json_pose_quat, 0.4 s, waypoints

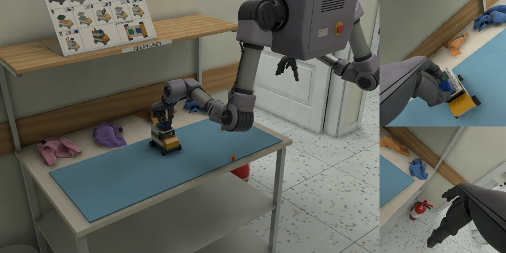R 330 -310 238, 0 0 -100, 100 0 0, 96, tips 15 -12 123, 26 105 124, 5 106 125, -16 106 122, -40 102 103. L 431 341 142, 2 -1 -100, -100 7 -2, 25, tips 16 -27 124, 22 -67 125, 5 -67 125, -12 -43 56, -27 -37 55. Base. Camera -940 1237 935, 72 -54 -44, -60 -80 -1
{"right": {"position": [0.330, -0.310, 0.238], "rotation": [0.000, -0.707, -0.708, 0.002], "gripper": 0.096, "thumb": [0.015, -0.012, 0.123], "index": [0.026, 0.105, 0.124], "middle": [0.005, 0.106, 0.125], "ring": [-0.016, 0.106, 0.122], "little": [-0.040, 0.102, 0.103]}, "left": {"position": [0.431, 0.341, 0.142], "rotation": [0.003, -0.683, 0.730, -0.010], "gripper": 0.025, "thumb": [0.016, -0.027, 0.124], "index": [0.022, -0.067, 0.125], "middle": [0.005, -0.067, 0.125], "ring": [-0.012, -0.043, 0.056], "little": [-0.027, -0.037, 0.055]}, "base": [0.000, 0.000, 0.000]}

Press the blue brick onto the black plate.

{"left": {"position": [0.427, 0.341, 0.131], "rotation": [-0.002, -0.683, 0.730, -0.007], "gripper": 0.010, "thumb": [0.019, -0.061, 0.110], "index": [0.021, -0.049, 0.120], "middle": [0.005, -0.049, 0.118]}}
